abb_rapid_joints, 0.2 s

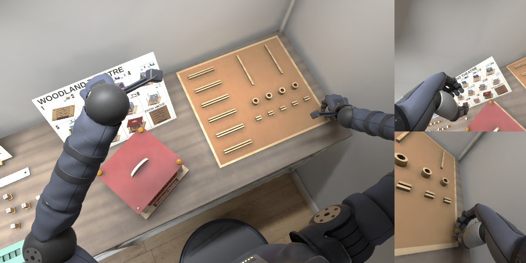R joints 16 100 -67 98 27 -29 94, 336 -654 33, -9 -10 -99, 78 -63 0, 7, tips 15 36 124, 24 56 124, 6 59 125, -10 40 59, -21 40 54. L joints 98 13 -62 79 58 -103 55, 610 24 446, 0 0 -100, -100 0 0, 30, tips 15 -24 124, 21 -69 126, 4 -69 125, -12 -70 122, -27 -72 109. Torso joints 786. Base. Camera 249 27 1083, 28 -19 -94, -56 -83 0
T_ROB_R: MoveAbsJ [16.1,100.4,-66.9,98.4,26.9,-28.9,93.7], vmax, fine, tool0;
T_ROB_R: g_MoveTo 6.8;
T_ROB_R: Set_thumb [15.5,35.9,123.7];
T_ROB_R: Set_index [23.6,56.3,124.3];
T_ROB_R: Set_middle [5.8,59.1,124.8];
T_ROB_R: Set_ring [-10.2,40.2,58.9];
T_ROB_R: Set_little [-21.4,40.0,53.5];
T_ROB_L: MoveAbsJ [98.3,12.9,-62.1,79.0,57.9,-102.8,55.5], vmax, fine, tool0;
T_ROB_L: g_MoveTo 29.7;
T_ROB_L: Set_thumb [15.1,-24.4,124.4];
T_ROB_L: Set_index [21.0,-68.8,125.6];
T_ROB_L: Set_middle [4.1,-69.2,125.4];
T_ROB_L: Set_ring [-12.4,-70.2,121.7];
T_ROB_L: Set_little [-27.4,-72.3,109.3];
Set_torso [786.2];
Set_base [0.0,0.0,0.0];

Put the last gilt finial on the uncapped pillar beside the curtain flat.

T_ROB_R: MoveAbsJ [16.7,102.6,-65.7,103.8,26.9,-31.0,92.7], vmax, fine, tool0;
T_ROB_R: g_MoveTo 0.0;
T_ROB_R: Set_thumb [15.7,42.1,121.9];
T_ROB_R: Set_index [23.2,54.2,123.5];
T_ROB_R: Set_middle [5.8,55.3,123.5];
T_ROB_R: Set_ring [-10.2,40.9,57.7];
T_ROB_R: Set_little [-21.3,41.0,52.2];
T_ROB_L: MoveAbsJ [98.3,13.0,-62.1,79.1,57.9,-102.7,55.5], vmax, fine, tool0;
T_ROB_L: g_MoveTo 29.2;
T_ROB_L: Set_thumb [15.2,-24.4,124.5];
T_ROB_L: Set_index [20.9,-69.0,125.6];
T_ROB_L: Set_middle [4.1,-69.1,125.4];
T_ROB_L: Set_ring [-12.5,-70.1,121.7];
T_ROB_L: Set_little [-27.3,-72.1,109.3];
